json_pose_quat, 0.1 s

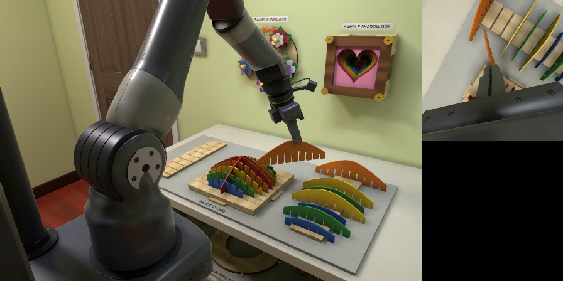R 604 -45 171, 28 -25 -93, -65 -76 0, 2. Base. Camera -180 -404 518, 69 61 -38, 64 -76 -5
{"arm": {"position": [0.604, -0.045, 0.171], "rotation": [0.068, 0.920, -0.342, 0.179], "gripper": 0.002}, "base": [0.000, 0.000, 0.000]}

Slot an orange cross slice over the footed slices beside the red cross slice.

{"arm": {"position": [0.588, -0.020, 0.177], "rotation": [0.050, 0.945, -0.266, 0.183], "gripper": 0.000}}
